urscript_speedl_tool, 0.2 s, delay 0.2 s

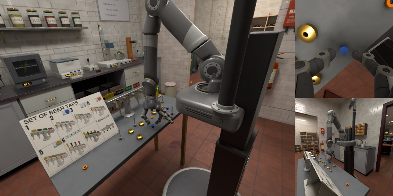R 4 543 797, 0 100 0, 100 0 -3, 32, tips 0 -29 176, 30 125 157, 0 27 178, -30 125 157. Base. Camera 1392, -3 42 91, 100 6 0

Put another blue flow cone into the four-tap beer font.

speedl(in_tool([-0.001, -0.002, 0.026, 0.00, 0.00, 0.00]), a=5)
rq_move(200)
set_thumb([0.000, 0.000, 0.000])
set_index([0.000, 0.000, 0.000])
set_middle([0.000, 0.000, 0.000])
set_ring([0.000, 0.000, 0.000])
set_base([0.000, 0.000, 0.00])
